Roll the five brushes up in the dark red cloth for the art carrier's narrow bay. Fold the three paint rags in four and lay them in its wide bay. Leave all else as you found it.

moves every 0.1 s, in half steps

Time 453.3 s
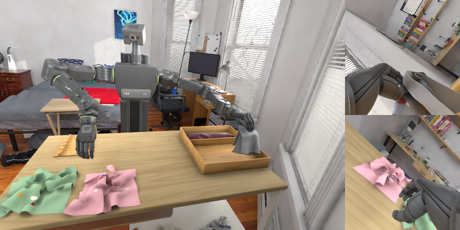C522 R428607393502600494526493404032t513517605i518562605m503562605r489562603l477564592e361539459 L599584430543565437483574565000t514463603i519451606m508452606r489459602l477458592e567570548

hold
hold
hold
hold
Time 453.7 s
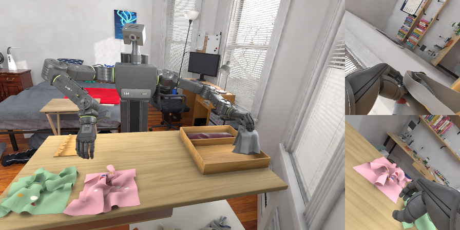C522 R428607393502600494526493404032t513517605i518562605m503562605r489562603l477564592e361539459 L599584430543565437483574565000t514463603i519451606m508452606r489459602l477458592e567570548

hold
hold
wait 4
L498498500
L501502492
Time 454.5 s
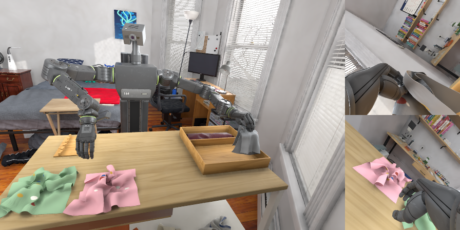C522 R428607393502600494526493404032t513517605i518562605m503562605r489562603l477564592e361539459 L599584430543565437483574565000t514463603i519451606m508452606r489459602l477458592e567570548

L504504479
L509510460
L514514444
L517518436
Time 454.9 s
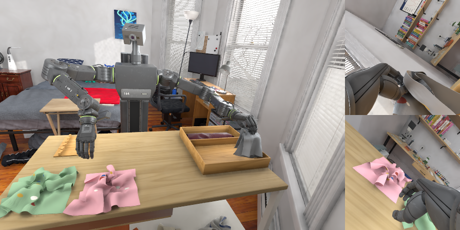C522 R428607393502600494526493404032t513517605i518562605m503562605r489562603l477564592e361539459 L600586425543565437483574565000t514463603i519451606m508452606r489459602l477458592e566573542

L518520434
L514522444
L510524457
L506524477
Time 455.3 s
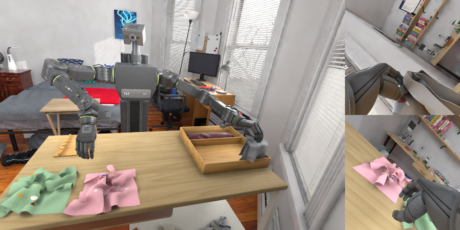C522 R428607393502600494526493404032t513517605i518562605m503562605r489562603l477564592e361539459 L603590415543565437483574565000t514463603i519451606m508452606r489459602l477458592e562576530

L502524489502498500500
L500526500
L496528503504500501500
L497528505504500501500
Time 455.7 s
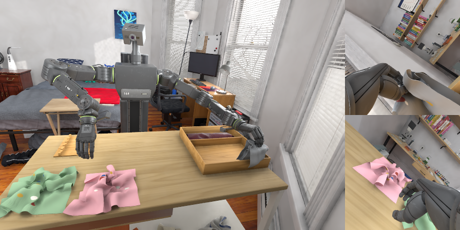C522 R428607393502600494526493404032t513517605i518562605m503562605r489562603l477564592e361539459 L604595413543566438482573566000t514463603i519451606m508452606r489459602l477458592e560578528

L497524507504500501500
L496518511506500501500
L495514519507500503500
L491510528509500504500
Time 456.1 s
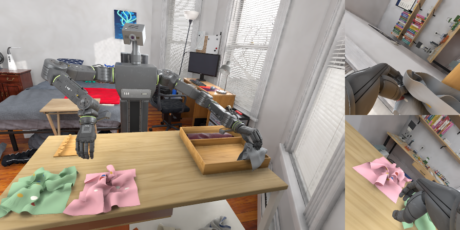C522 R428607393502600494526493404032t513517605i518562605m503562605r489562603l477564592e361539459 L603598414543568440482571568000t514463603i519451606m508452606r489459602l477458592e560579529

L490510536511502504500
L487510541513502506500
L488510543513502506500
L488512543513502506500
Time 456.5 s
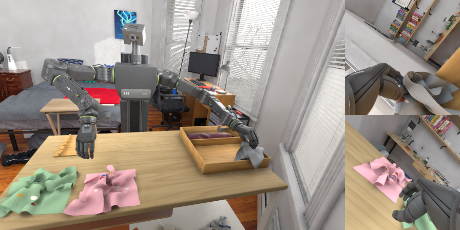C522 R428607393502600494526493404032t513517605i518562605m503562605r489562603l477564592e361539459 L602601420540573445480566573000t514463603i519451606m508452606r489459602l477458592e563575535

L489514541513502506500
L490516536513502506500
L490518534513502506500
L490518532513502506500
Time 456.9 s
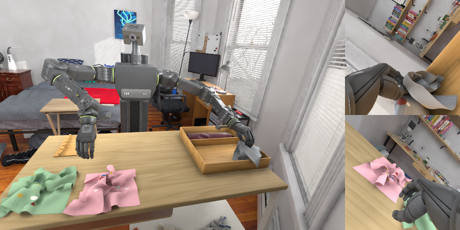C522 R428607393502600494526493404032t513517605i518562605m503562605r489562603l477564592e361539459 L600603427538578450479560577000t514463603i519451606m508452606r489459602l477458592e566571540

L490518532515500505500
L492518532515500505500
L490520532515500505500
L491520530513502506500
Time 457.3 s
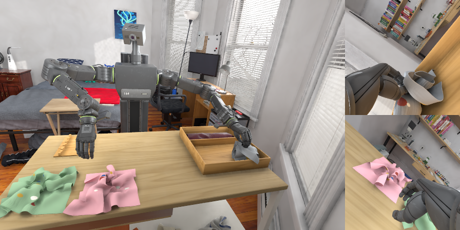C522 R428607393502600494526493404032t513517605i518562605m503562605r489562603l477564592e361539459 L599607432535583456478553582000t514463603i519451606m508452606r489459602l477458592e567568543

L489522530513502506500
L491522528513502506500e505482505
L493520528513500506500
L493518526513500506500
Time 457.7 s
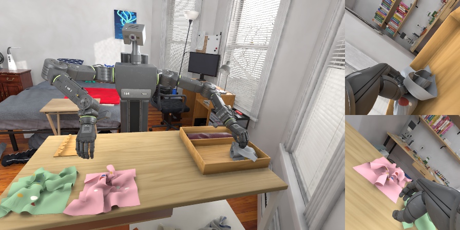C522 R428607393502600494526493404032t513517605i518562605m503562605r489562603l477564592e361539459 L597611436532587462477546586000t514463603i519451606m508452606r489459602l477458592e568566546

L493518526514502508500
L491518526514502508500
L491516526514502508500
L492514522511502506500
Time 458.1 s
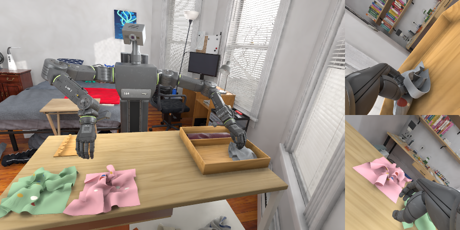C522 R428607393502600494526493404032t513517605i518562605m503562605r489562603l477564592e361539459 L596614441528591469476538589000t514463603i519451606m508452606r489459602l477458592e568564547

L495510517509502506500
hold
hold
hold
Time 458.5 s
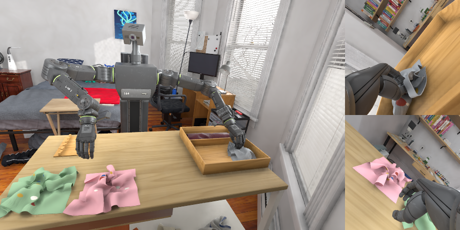C522 R428607393502600494526493404032t513517605i518562605m503562605r489562603l477564592e361539459 L596616443525593472476534591000t514463603i519451606m508452606r489459602l477458592e569563548

hold
L498500502t505467478
Lt502479488i498514493m496508495r499494501l498493501
L499504504498500502500t500505500i499496499m496492500r499484501l497484502
L499504504499502504500t499525502i500484499m497482499r499475501l499477501
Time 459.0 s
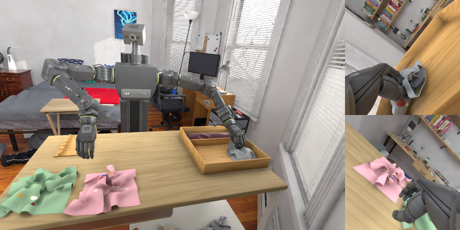C522 R428607393502600494526493404032t513517605i518562605m503562605r489562603l477564592e361539459 L596616443525593472476534591003t513465603i518449605m505448606r488449603l475447594e569563548

L497506505499502504500t500529502i500480500m498483499r500478499l501479499
L497504505499502504500i500483500m499486499r501487499
Li499493500m499494500l502493498
Lt500502500l501497499
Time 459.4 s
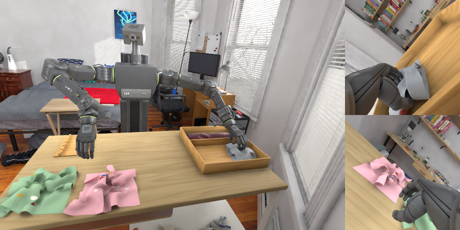C522 R428607393502600494526493404032t513517605i518562605m503562605r489562603l477564592e361539459 L596617443522593471476534591046t513490605i518431605m503431605r489432603l477430592e569563548

L498498502502500500500i500501500
hold
L498498502502500502500
L498498502502500502500
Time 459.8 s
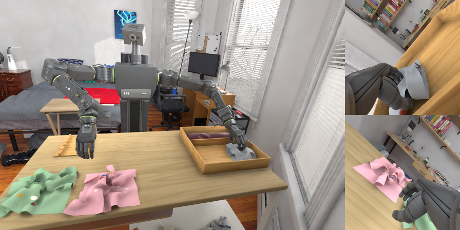C522 R428607393502600494526493404032t513517605i518562605m503562605r489562603l477564592e361539459 L596617443522594472476533591046t513490605i518431605m503431605r489432603l477429592e569563548

L498498502504500501500t500501499
hold
Lt500500499
Lt500499500
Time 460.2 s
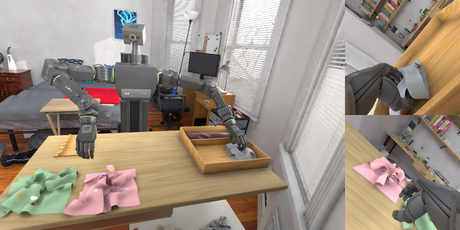C522 R428607393502600494526493404032t513517605i518562605m503562605r489562603l477564592e361539459 L596617444521594474476531592046t513490604i518431605m503431605r489432603l477429592e569562548

Lt500500501
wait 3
L496492503
L496488503502500502500
L498480502
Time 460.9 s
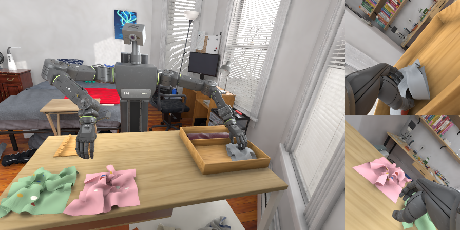C522 R428607393502600494526493404032t513517605i518562605m503562605r489562603l477564592e361539459 L595616444521594474475530592046t513491605i518431605m503431605r489432603l477429592e569562548

L498474502505500503500
L498468502
L498466500505500503500
L497462496507500505500
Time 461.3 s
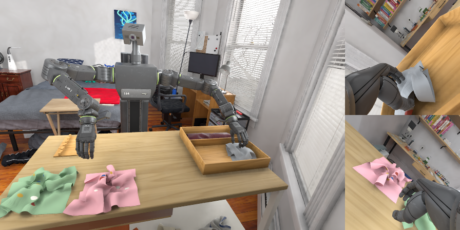C522 R428607393502600494526493404032t513517605i518562605m503562605r489562603l477564592e361539459 L596612444519595477475528593046t513491605i518431605m503431605r489432603l477429592e569560548

L499462492509498506500
L501458484512496510500
L502456477514492512500
L502452469517490513500
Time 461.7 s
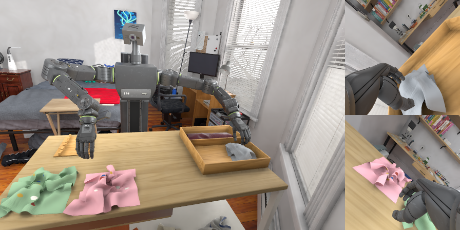C522 R428607393502600494526493404032t513517605i518562605m503562605r489562603l477564592e361539459 L596605441514598484471520594046t513491605i518431605m503431605r489432603l477429592e569559545

L502452467517488513500
L502456467517488513500
L500462469514488512500
L500468476512490510500
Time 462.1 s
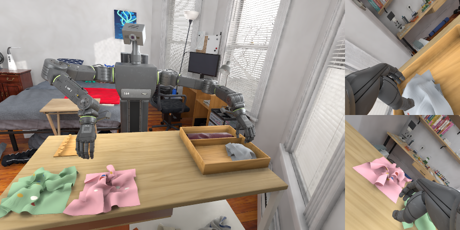C522 R428607393502600494526493404032t513517605i518562605m503562605r489562603l477564592e361539459 L596599436508600494464509593046t513491605i518431605m503431605r489432603l477429592e567557535

L499476482507492507500
L499484492
hold
L498496500
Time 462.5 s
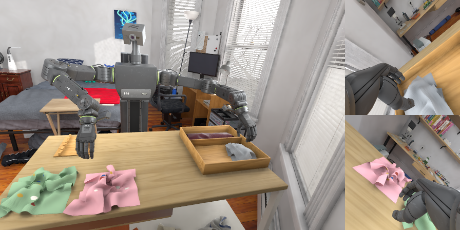C522 R428607393502600494526493404032t513517605i518562605m503562605r489562603l477564592e361539459 L596596434505600496461505592046t513491605i518431605m503431605r489432603l477429592e565556530

hold
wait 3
L494502499500502500500t500498500i500503500m500503500r500503500l500503500
L491506494502506502500t500493500i500505500m500505500r500505500l500506500
L483516485502510502500t500490500i500505500m500505500r500505500
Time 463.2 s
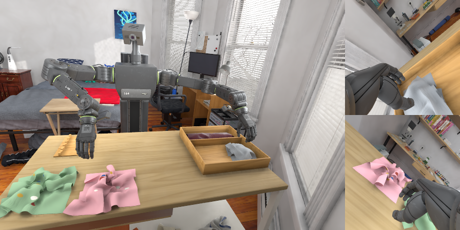C522 R428607393502600494526493404032t513517605i518562605m503562605r489562603l477564592e361539459 L596597434505600497462505592042t513488605i518434605m503434605r489434603l477432592e565556529

L478522478503514504500t500496500i500505500m500505500r500506500l500505500
L473530473501518504500t500495500i500505500m500505500r500505500l500505500
L470534469501520504500t500496499i500502500m500501500
L470538469501522504500t501483496i500508499m500504499
